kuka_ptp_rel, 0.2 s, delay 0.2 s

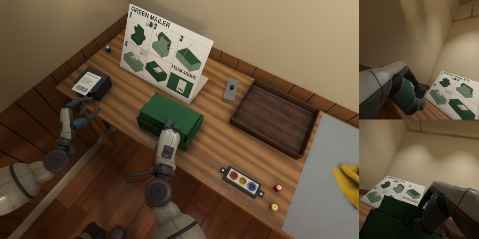R joints 21 39 -55 122 -54 -42 96, 551 5 117, 67 40 -62, 66 4 75, 18, tips 21 32 153, 22 86 155, 9 55 83. L joints -20 23 -8 118 -91 -45 163, 473 339 83, 96 -9 -27, -22 -84 -49, 15, tips 21 -33 153, 23 -83 155, 9 -54 93. Torso joints 543. Camera 264 -209 832, 42 25 -87, 55 -83 3

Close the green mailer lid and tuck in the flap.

R: PTP_REL {A1 2.19, A2 0.86, A3 -1.11, A4 0.90, A5 9.85, A6 -2.60, A7 -3.56}
R: GRIP(22.7)
R: SET_thumb({thumb_x 0.2, thumb_y -3.4, thumb_z 0.0})
R: SET_index({index_x -0.1, index_y 3.2, index_z 0.2})
L: PTP_REL {A1 -0.32, A2 0.20, A3 0.67, A4 0.13, A5 -1.18, A6 -0.41, A7 -6.74}
L: GRIP(15.1)
